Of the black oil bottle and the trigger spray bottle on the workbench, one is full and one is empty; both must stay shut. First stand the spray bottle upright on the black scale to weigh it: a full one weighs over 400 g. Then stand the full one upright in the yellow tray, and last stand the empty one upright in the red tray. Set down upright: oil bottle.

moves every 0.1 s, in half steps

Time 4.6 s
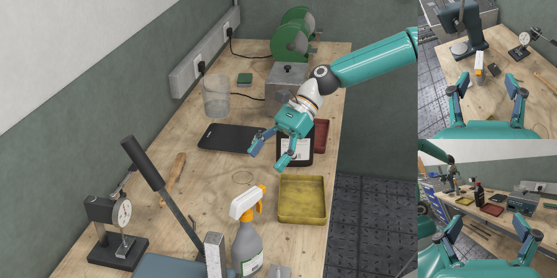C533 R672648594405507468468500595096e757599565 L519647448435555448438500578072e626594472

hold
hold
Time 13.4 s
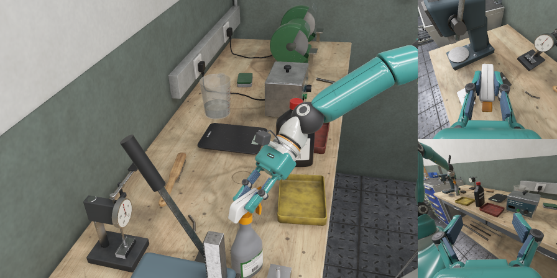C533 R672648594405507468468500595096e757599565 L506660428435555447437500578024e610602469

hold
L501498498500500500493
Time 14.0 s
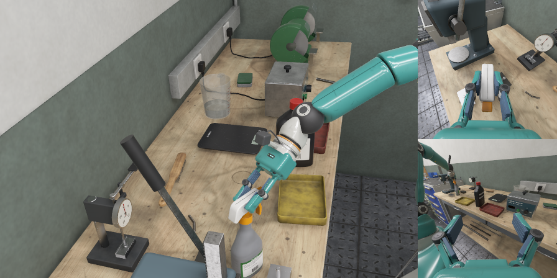C533 R672648594405507468468500595096e757599565 L506660428435555447437500578024e610602469

hold
hold
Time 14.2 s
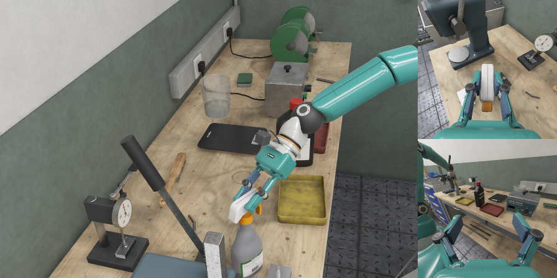C533 R672648594405507468468500595096e757599565 L506660428435555447437500578024e610602469

L500486500
L500470500
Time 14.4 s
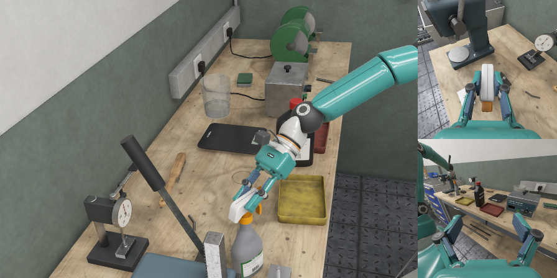C533 R671648594405507468468500595096e757599565 L506659428436555447437500578024e610602469

L502446507
L507432519499504504500
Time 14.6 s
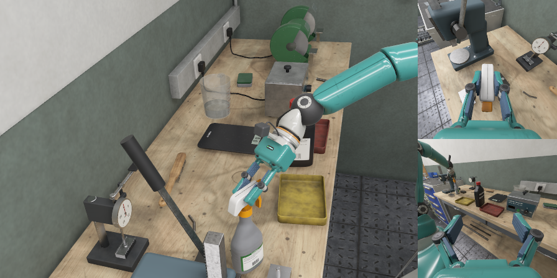C533 R671648594405507468468500595096e757599565 L506653429435556448437500578024e612601469

L511430545499510504500
L515440572499516502500
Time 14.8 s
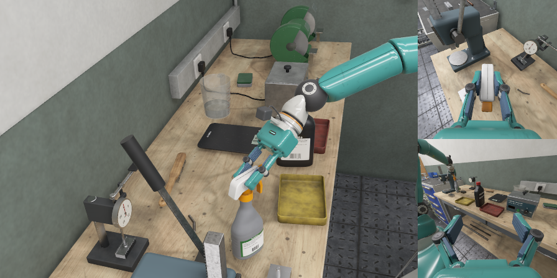C533 R671647594405507468468500595096e757599565 L508646435433555450441500581024e615599470

L517456590500522500500
L519468598499524502500
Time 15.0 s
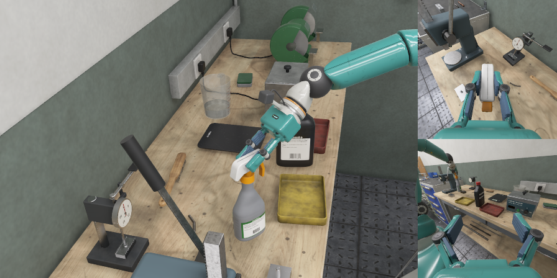C533 R671648594405507468468500595096e757599565 L509643442430555455446500584024e620596472

L521480604499526502500
L521488605500526500500
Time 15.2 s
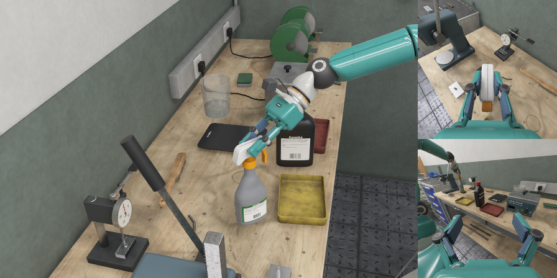C533 R671648594405507468468500595096e757599565 L512641457425555463456501590024e625594472

L521492605502526501500
L518494607502526501500
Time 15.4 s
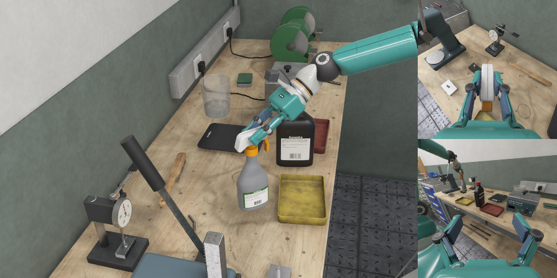C533 R671648594405507468468500595096e757599565 L514641468422555471465500594024e628593471

L514496607500526500500
L512498607500526500500
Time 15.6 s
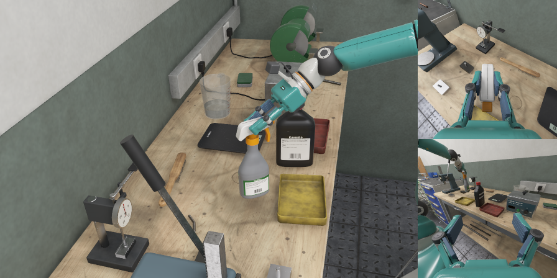C533 R671648594405507468468500595096e757599565 L515641480420555478474501596024e629593471

L507498607502528501500
L505498609502528501500
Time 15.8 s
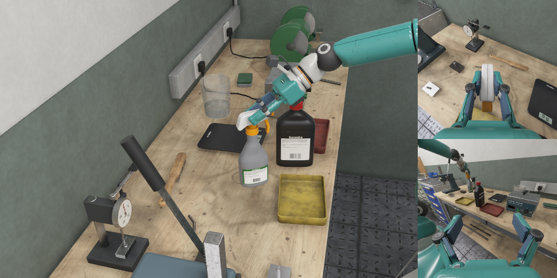C533 R671648594405507468468500595096e757599565 L516641491418556487484500599024e629593471

L500498609499526502500
L494498609499526502500
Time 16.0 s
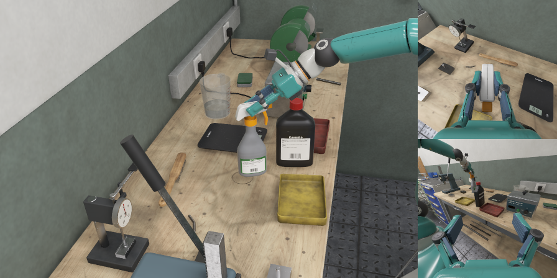C533 R671648594405507468468500595096e757599565 L516641503417555494493500600024e627594472

L490498608500528500500
L489498606500528500500
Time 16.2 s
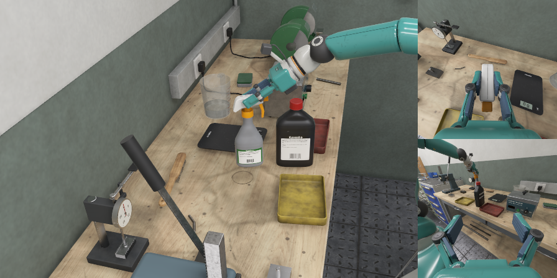C533 R671648594405507468468500595096e757599565 L515642515417556503503501600024e623595474

L485498605502526501500
L479498605502526501500
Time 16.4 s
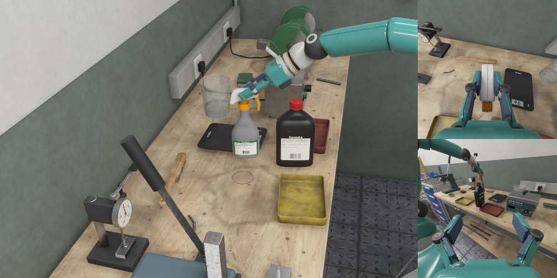C533 R672648594405507468468500595096e757599565 L513642527418556511513500599024e619596477

L475498603500526500500
L476498601499526502500
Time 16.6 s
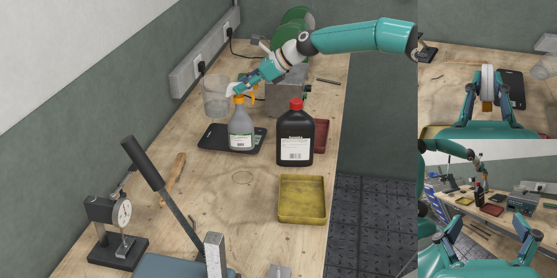C533 R671648594405507468468500595096e757599565 L510642538420556519523500597024e614598482

L476498601501524503500
L474500599501524503500
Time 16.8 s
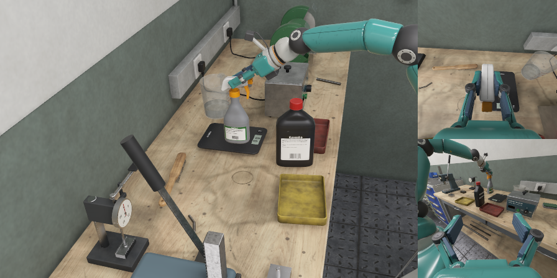C533 R671648594405507468468500595096e757599565 L508643547421556524529500596024e609601488

L473504596501522503500
L475508591501520503500
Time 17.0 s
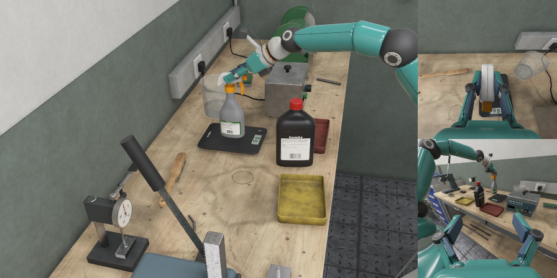C533 R671648594405507468468500595096e757599565 L505644558423556531537500593024e604604494

L479510577501516503500
L485512558501512503500
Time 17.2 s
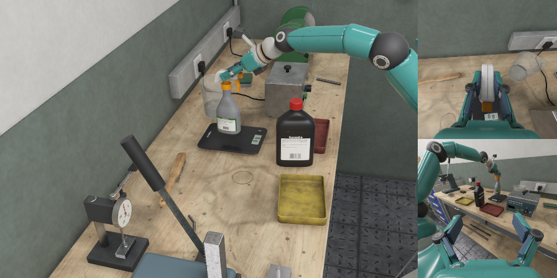C533 R671648595405507468468500595096e757599565 L502646567425555536543500590024e601608499

L493514535500510500500
L498514514500506500500
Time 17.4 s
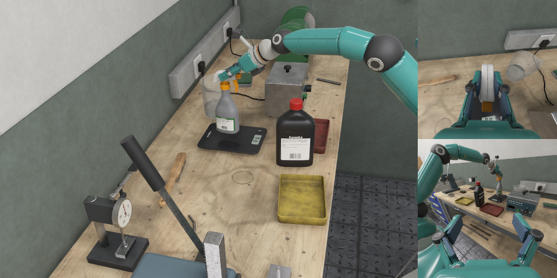C533 R671648595405507468468500595096e757599565 L501649572427555539547500588024e598611502

L499508502
hold
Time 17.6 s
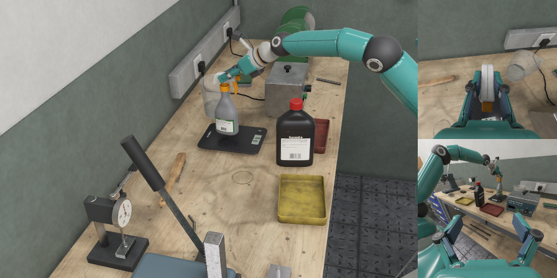C533 R671648595405507468468500595096e757599565 L501650572426555539547500588024e598611503

hold
hold
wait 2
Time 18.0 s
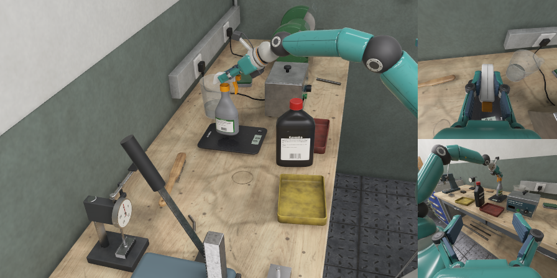C533 R671648595405507468468500595096e757599565 L501650572426555539547500588024e598611503

L503490497
hold
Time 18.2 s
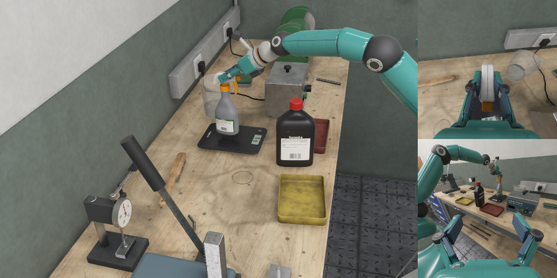C533 R671648595405507468468500595096e757599565 L501650572426555539547500588024e598611503

L503492497
hold
hold
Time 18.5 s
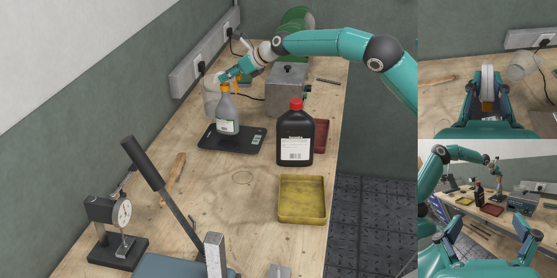C533 R671648595405507468468500595096e757599565 L501650572426555539547500588024e598611502

L501504498
L503514499
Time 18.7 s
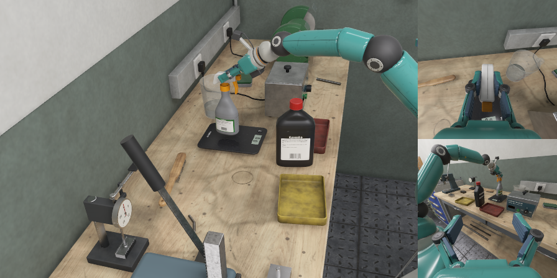C533 R671648595405507468468500595096e757599565 L501650572426555539547500588024e598611502

L503518497
L501514496
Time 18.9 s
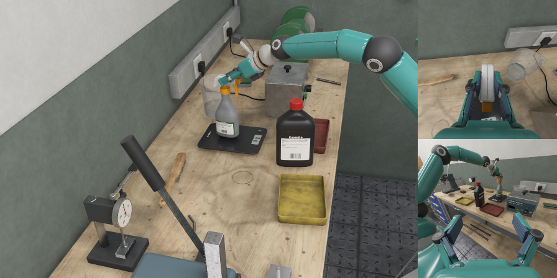C533 R671648595405507468468500595096e757599565 L501653572426555539547500588024e598611502

L503510497
L503506499500500500540
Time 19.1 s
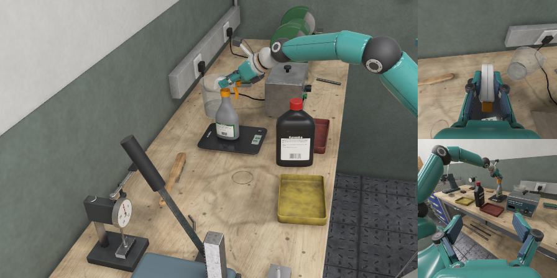C533 R671648594405507468468500595096e757599565 L501655572426555539547500588024e597612502

L501500498500500500540
L501498498500500500540
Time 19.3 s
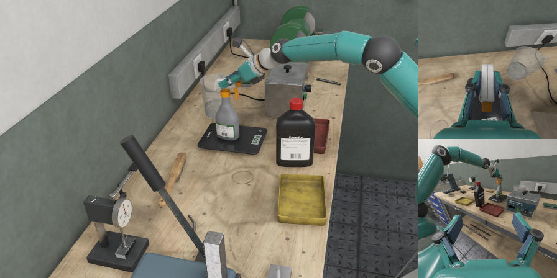C533 R672648594405507468468500595096e757599565 L501655572426555539547500588025e597612502

L503500499500500500540
L502502501500500500540
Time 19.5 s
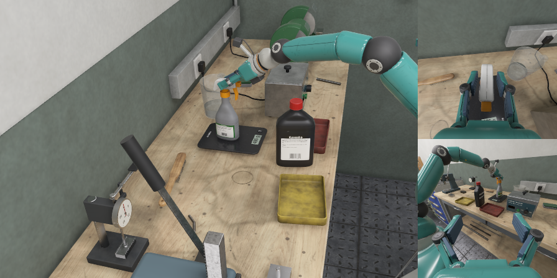C533 R672648594405507468468500595096e757599565 L501655572426555539547500588046e597612502

L500500500500500500540
L501498498500500500537
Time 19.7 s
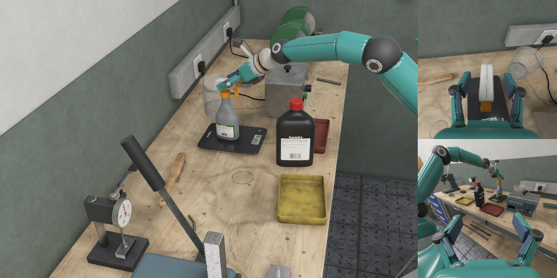C533 R672648594405507468468500595096e757599565 L501655572426555539547500588073e597612502

hold
hold
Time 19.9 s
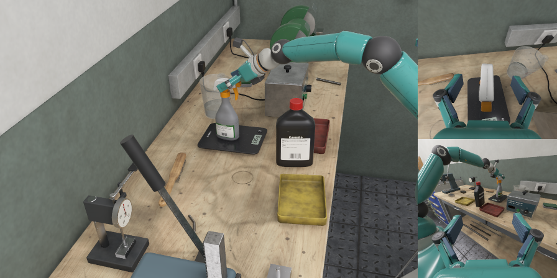C533 R672648594405507468468500595096e757599565 L501655572426555539547500588096e597612502

hold
hold
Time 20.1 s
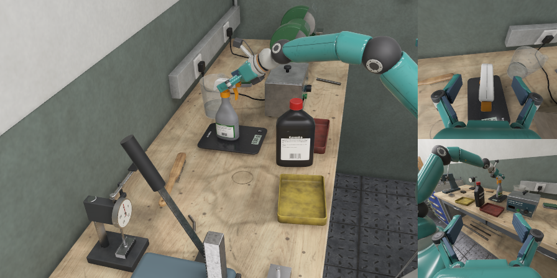C533 R672648594405507468468500595096e757599565 L501655572426555539547500588096e597612502

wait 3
L500498500
hold
L500498500
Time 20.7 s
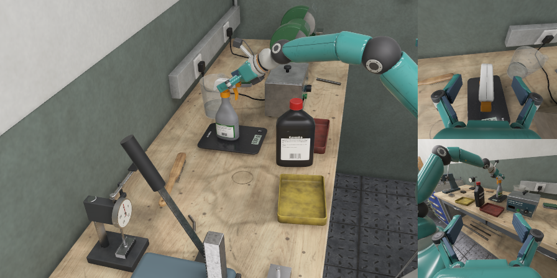C533 R672648594405507468468500595096e757599565 L501655572426555539547500588096e597612502

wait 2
L501496496500500500476
L500494494500500500460
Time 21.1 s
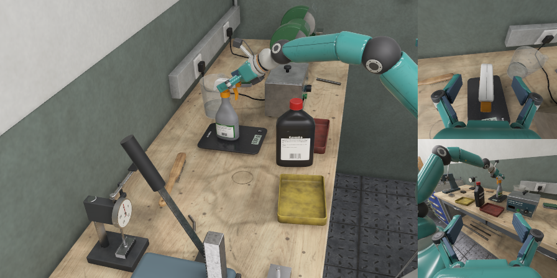C533 R672648594405507468468500595096e757599565 L501655572426555539547500588096e597612502

L497494495500500500460
L499496497500500500460
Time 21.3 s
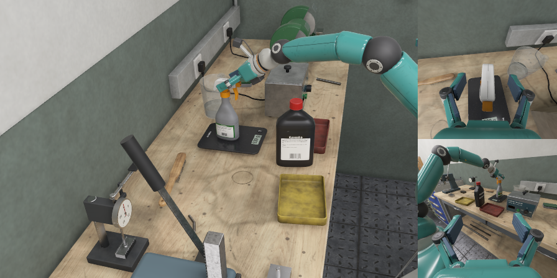C533 R672648594405507468468500595096e757599565 L500655571426555539547500588077e597612502

L501498498500500500460
L501498498500500500460
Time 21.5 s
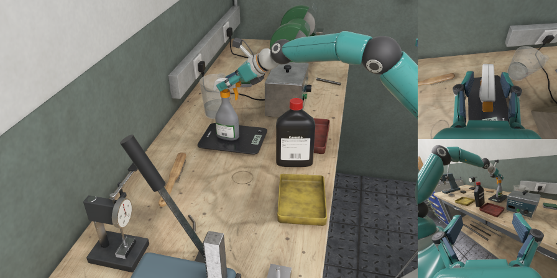C533 R672648594405507468468500595096e757599565 L500655571426555539547500588048e597612502

L500498500500500500470
L500498500
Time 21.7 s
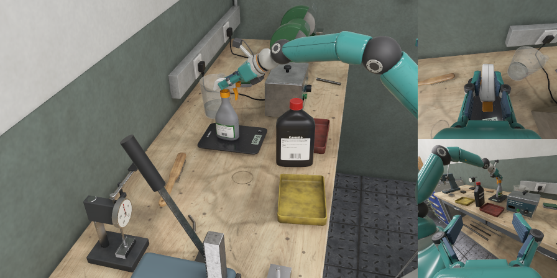C533 R672648594405507468468500595096e757599565 L500655571426555539547500588024e597612502

hold
hold
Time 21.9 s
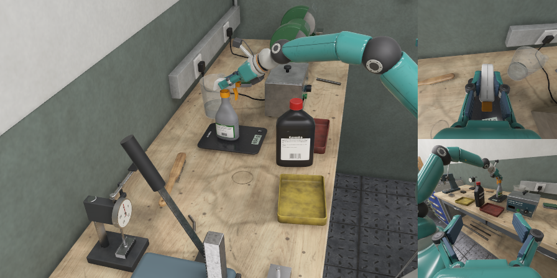C533 R672648594405507468468500595096e757599565 L500655571426555539547500588024e597612502

L501498498500500500493
L501498498500500500504
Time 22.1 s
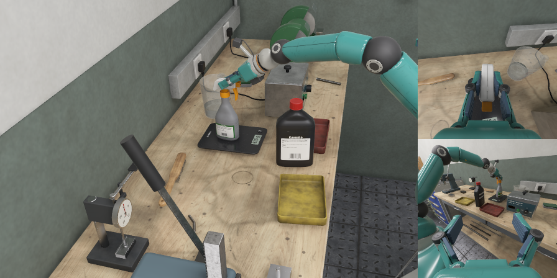C533 R672648594405507468468500595096e757599565 L500655571426555539547500588024e597612502

hold
hold
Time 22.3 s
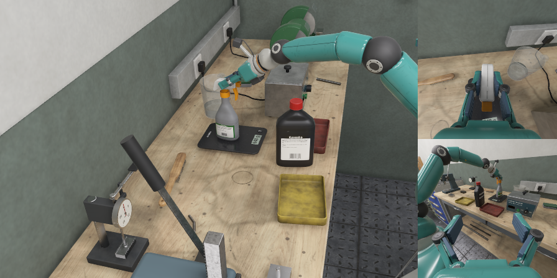C533 R672648594405507468468500595096e757599565 L501655571426555539547500588024e597612502

hold
hold
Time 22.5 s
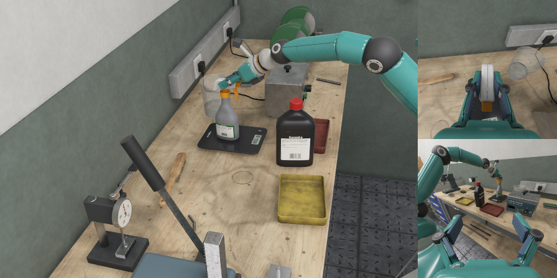C533 R672648594405507468468500595096e757599565 L500655571426555539547500588024e597612502

hold
L501484498500498500500
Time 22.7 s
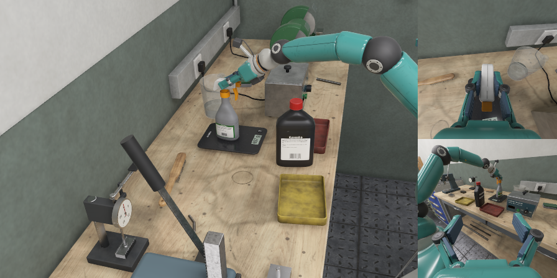C533 R672648594405507468468500595096e757599565 L500655571426555539547500588024e597612502

L501468498
L502442492502496501500
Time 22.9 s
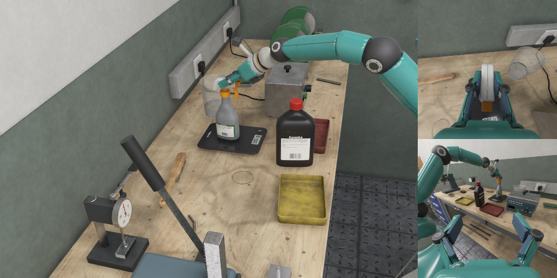C533 R671648595405507468468500595096e757599565 L500653571426556538546500589024e598611502

L506426481501494503500
L512424451501488503500
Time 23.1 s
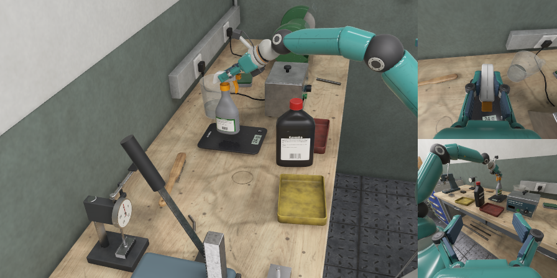C533 R671648595405507468468500595096e757599565 L501646570425556537544500590024e599610501

L514434423501480503500
L519452403501476503500
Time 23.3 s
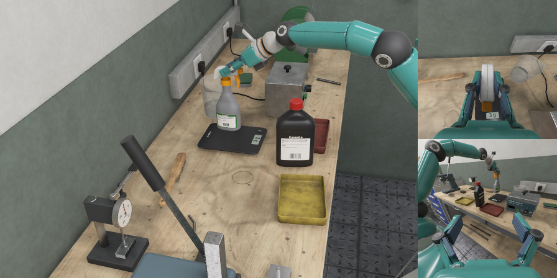C533 R671648595405507468468500595096e757599565 L502639562423555531538500593024e603606497

L522472394500474500500
L525486390501472498500
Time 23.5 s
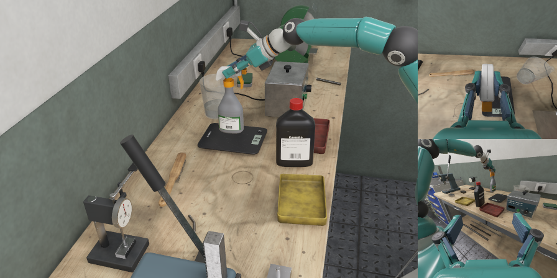C533 R671648594405507468468500595096e757599565 L505637550420555524529500596024e607602491

L527494391500468500500
L534498393500468500500
